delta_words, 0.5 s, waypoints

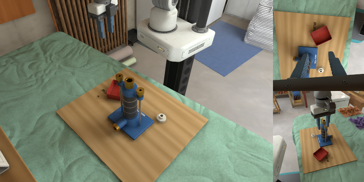R -118 395 717, 0 100 1, 57 0 82, 42. Camera 1538, 0 71 70, 100 0 0

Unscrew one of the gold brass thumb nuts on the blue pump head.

R right 38 down 46 near 99 cw 56
